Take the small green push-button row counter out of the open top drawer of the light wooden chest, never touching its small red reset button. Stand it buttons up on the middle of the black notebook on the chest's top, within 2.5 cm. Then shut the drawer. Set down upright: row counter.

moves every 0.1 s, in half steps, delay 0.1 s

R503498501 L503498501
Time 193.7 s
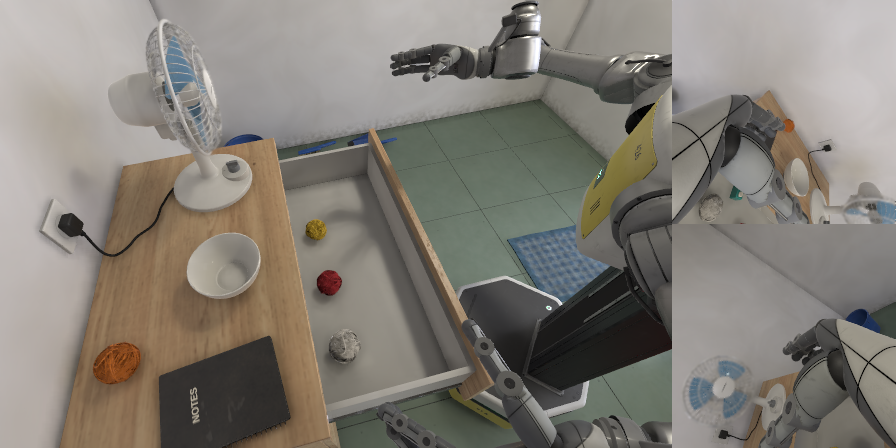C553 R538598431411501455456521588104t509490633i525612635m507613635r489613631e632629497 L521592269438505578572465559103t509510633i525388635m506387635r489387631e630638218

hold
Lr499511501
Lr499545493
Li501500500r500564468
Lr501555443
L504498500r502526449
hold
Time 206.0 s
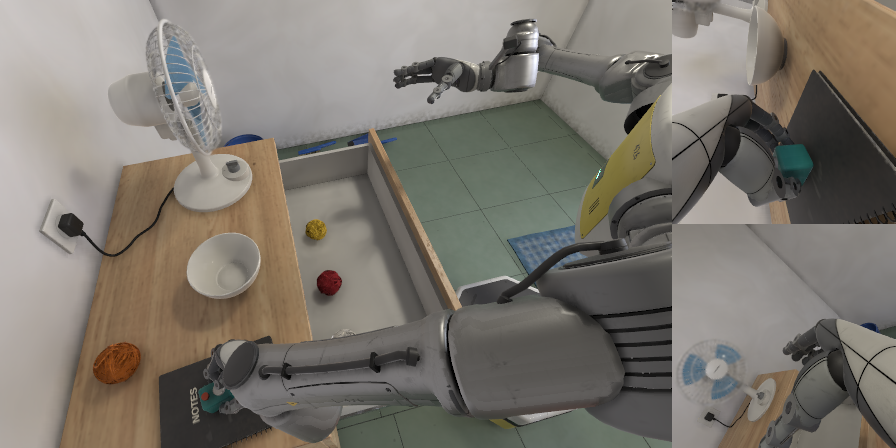C553 R542611428415513449449501586104t509490633i525612635m507613635r489613631e642630500 L445651276440574470545500411034t514477634i526426635m507426636r489454560e549554267

R541614478561474496500e577594487 L507488501t499505500i500494500m500494500r500501501
R541614478561474496500e579618471 L513476505t499507500i500491500m500490500r500502505
R541612478561474496500e576600468 L525454513t498510500i500489500m500489500r500501506
R545612477561474496500e570576470 L538432519t499508500i500491500m500490500r500501506
R544612475561474496500e562562472 L549420523t499504500r500501506e549436523
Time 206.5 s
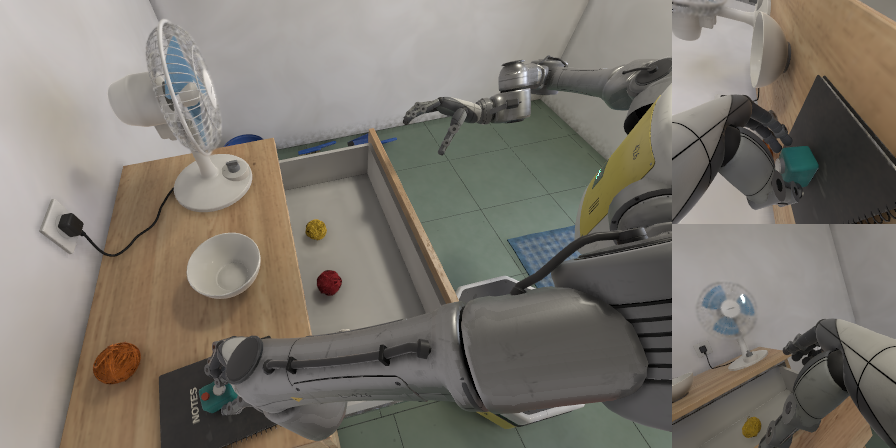C553 R553642422429546447430462561104t509490633i525612635m506613635r489613631e662650498 L447646277440574470545500411051t513483634i526416635m507416636r489455564e551550268

R543612473561474496500e553554471 L558420523r500501505
R538606471559476495500e540548470 L559426523
R528598473554478495500e527542471 L558436519e557446517
R521596474550478494500e517542469 L553446517e561462496
R513598469552478495500e508548462 L543454514e554476484
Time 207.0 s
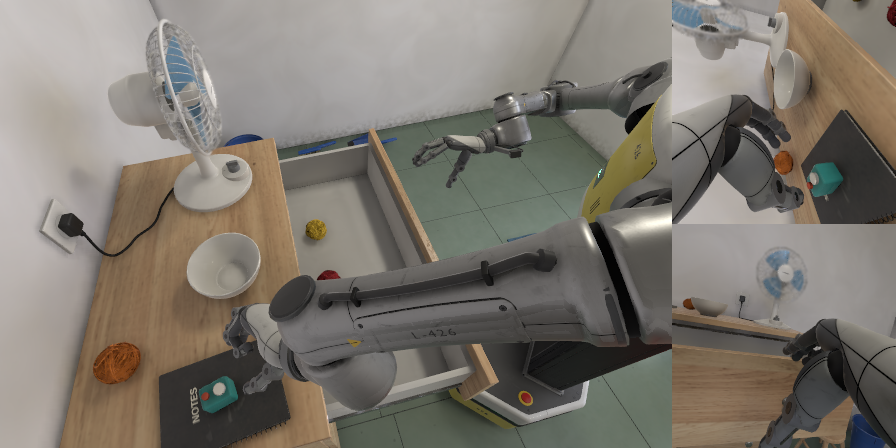C553 R563673415442574467419443514104t509490633i525612635m506613635r489613631e675667488 L462626283440574470545500411060t512488634i526411635m507410636r489456571e570533270

R506598467552478495500e498554453 L531464511502500499500e540484487
R494576470543482495500e488548455 L516478508
R487550479529488496500e482534467 L505494502500500500500
R489524489e484516483
Re494504496
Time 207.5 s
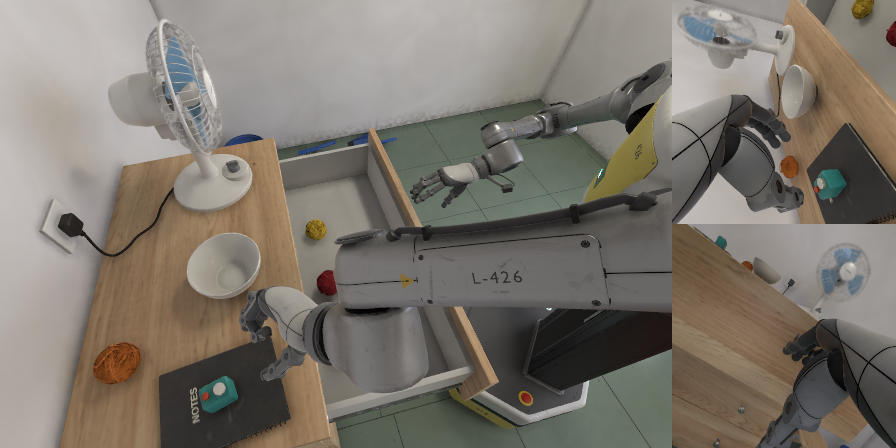C553 R563693409448584487418446482104t509490633i525612635m506613635r489613631e674677479 L467621285440575471545501411060t512488634i526411635m507410636r489456571e576531268

R503498501500500500500
hold
hold
hold
R503498501
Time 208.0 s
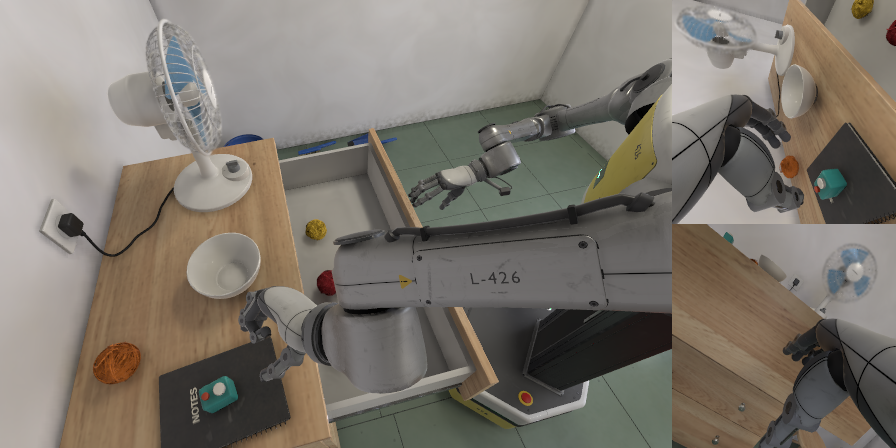C553 R562694409448585488417447481104t509490633i525612635m506613635r489613631e673678478 L467621285440575471545501410060t512488634i526411635m507410636r489456571e576531268

R503496501
hold
hold
R500498500
R488498498
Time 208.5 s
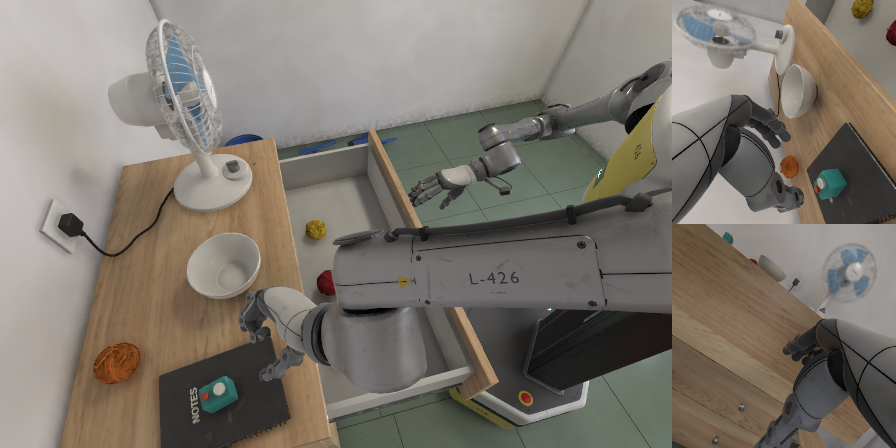C553 R562694409448585488417447481104t509490633i525612635m506613635r489613631e673677478 L467621285440575471545501410060t512488634i526411635m507410636r489456571e576531268

R476498495
R468498492
R464500491
R459498491
R454498489
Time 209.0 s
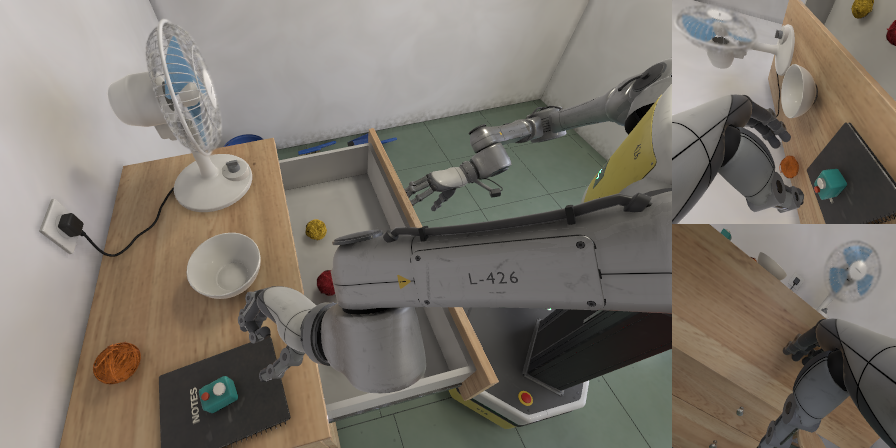C553 R553694407448585488417447481104t509490633i525609636m506611635r489613631e664678477 L467621285440575471545501410060t512488634i526411635m507410636r489456571e576531268

R439498484
R416502481i501507498m500505500
R399502477i501509497m500507499r500504499e407498470 L497502499
R394502475i501510497m500507499 L497502499
R393500473i501511496m500508499r500504499
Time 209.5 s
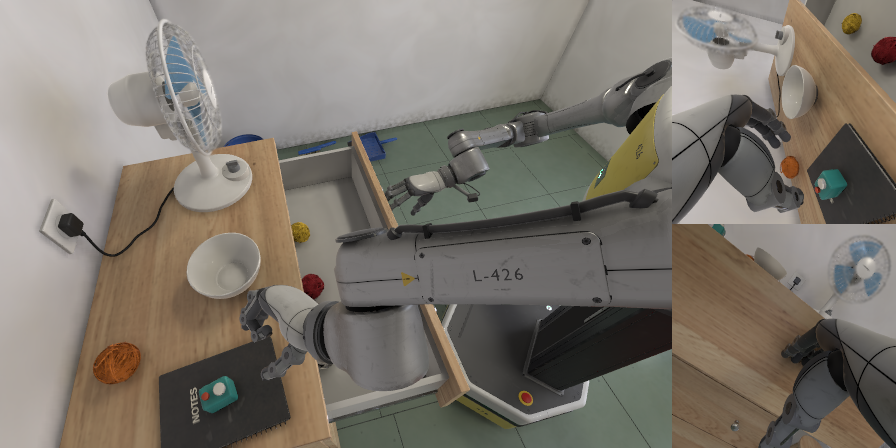C553 R533694402448584488418446481103t509490633i525608636m506610635r489612631e646678471 L467621285440575471545501411060t512488634i526411635m507410636r489456571e576531268

R396498474i501511496 L502498499
R396498474i501511496m500507499
R394498475i501511496
R394498475i501512496m500507499
R394496475m500507499r500502500e413462452
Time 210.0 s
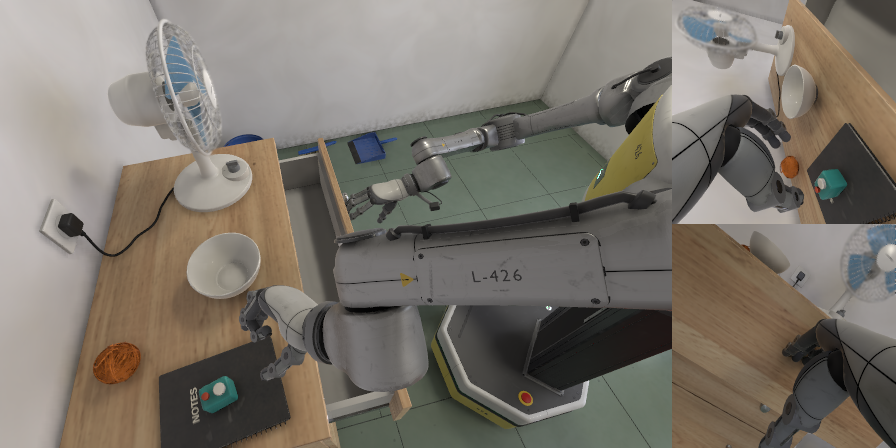C553 R507694396449585488417447481104t509490633i525610636m506612635r489614631e622671462 L468621285440574471545501411060t512488634i526411635m507410636r489456571e576531268

R396496474i501511496r500501500e410448457
R400496475i501511496r500499500e409436460
R411496479i501511496m501506499
R423494482
R442494485
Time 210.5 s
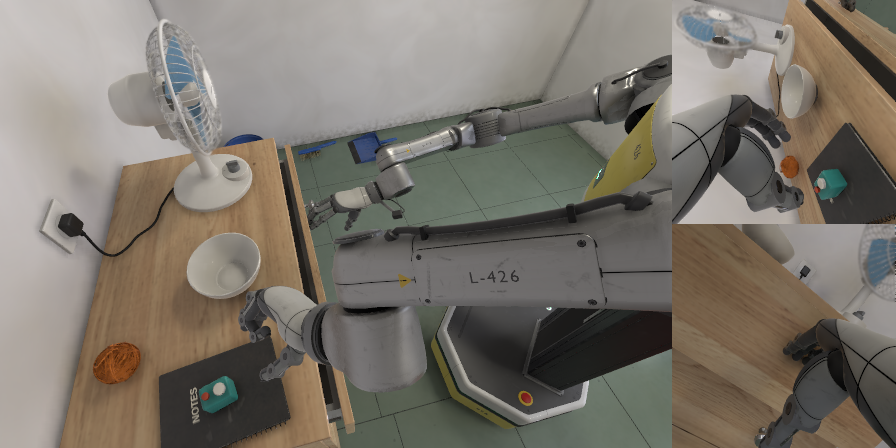C553 R483694391449585488417448481104t509490633i525612635m507614635r489613631e602658451 L467621285440575471545501411060t512488634i526411635m507410636r489456571e576531268

R456494488i501510496
R471494493m500505500
R478494494
R482494494m500505500
R482496494i501511495e477472486
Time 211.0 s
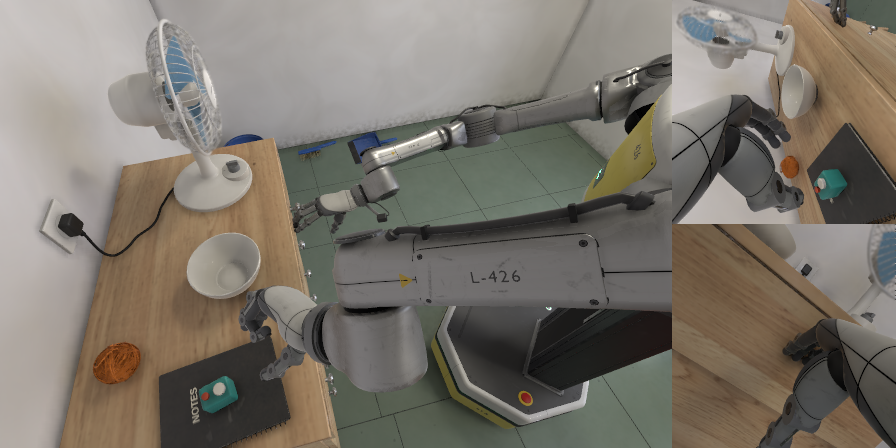C553 R476694389448585488417447481104t509490633i525611635m507613636r489613631e597653447 L467621285440575471545501411060t512488634i526411635m507410636r489456571e576531268

R481496495e474468485
R482496494i501512495e477468486
R490496496i501511496m500506499e484478487
Ri501508497e491486493
Ri500507498m500507498
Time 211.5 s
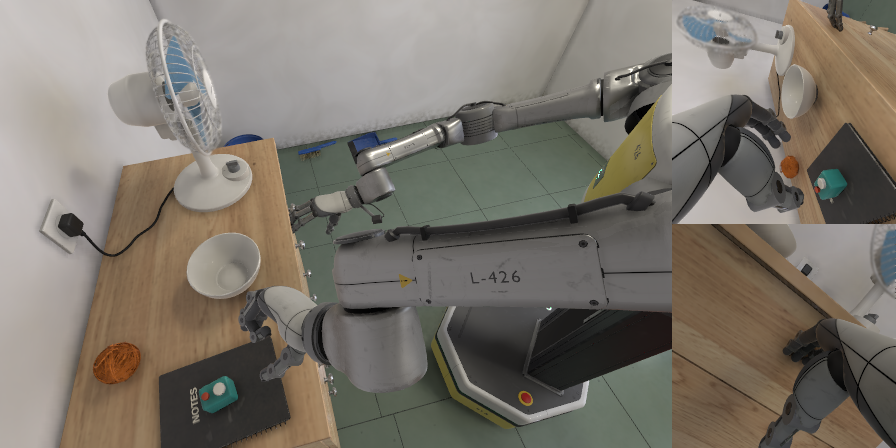C553 R473694388448584488418446481104t509490633i525611634m507611636r489613631e593649444 L467621285440575471545501410060t512488634i526411635m507410636r489456571e576531268

R497496499i500505499
Ri500503500m500508498
Ri500502500
Ri500501500
Ri500501500m500509498
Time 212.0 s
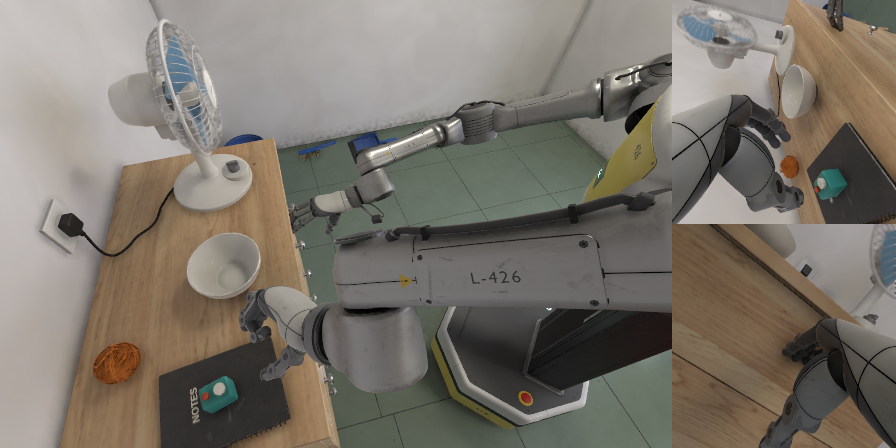C553 R473693388448584488418446481104t509490633i525609636m506611636r489613631e593649444 L467621285440575471545501411060t512488634i526411635m507410636r489456571e576531268

Ri500500499
R504498500i500500499m500510498
R526492504m500511498
R553482512i500502500
R582476520i500501501m500503500
